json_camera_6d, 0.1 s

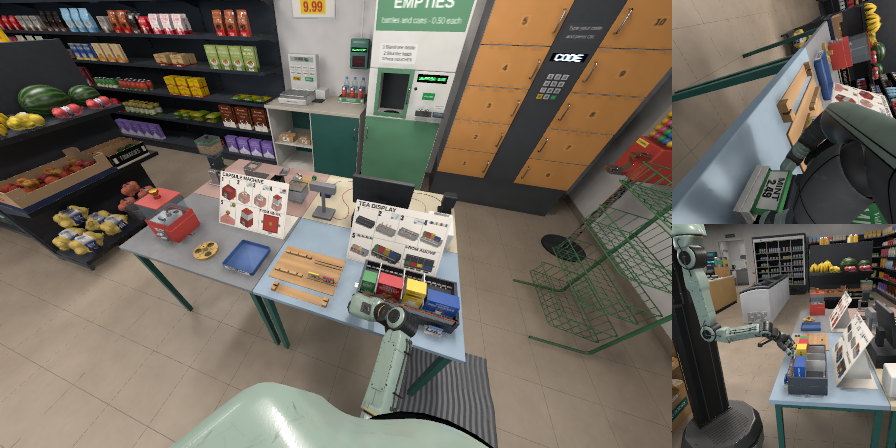R 106 328 893, 16 23 96, -95 -21 21, 30, tips 18 22 149, 19 87 150, 8 54 76, -14 52 68. Base. Head 51 43. Camera 896, 0 -73 -68
{"arm": {"position": [0.106, 0.328, 0.893], "rotation": [-0.253, 0.950, -0.186, -0.953, -0.212, 0.215], "gripper": 0.030, "thumb": [0.018, 0.022, 0.149], "index": [0.019, 0.087, 0.150], "middle": [0.008, 0.054, 0.076], "ring": [-0.014, 0.052, 0.068]}, "base": [0.000, 0.000, 0.000], "head": [0.894, 0.752]}

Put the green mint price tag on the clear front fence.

{"arm": {"position": [0.106, 0.329, 0.893], "rotation": [-0.253, 0.949, -0.186, -0.953, -0.212, 0.215], "gripper": 0.016, "thumb": [0.019, 0.024, 0.148], "index": [0.019, 0.085, 0.149], "middle": [0.008, 0.053, 0.077], "ring": [-0.014, 0.052, 0.068]}, "base": [0.000, 0.000, 0.000], "head": [0.893, 0.752]}
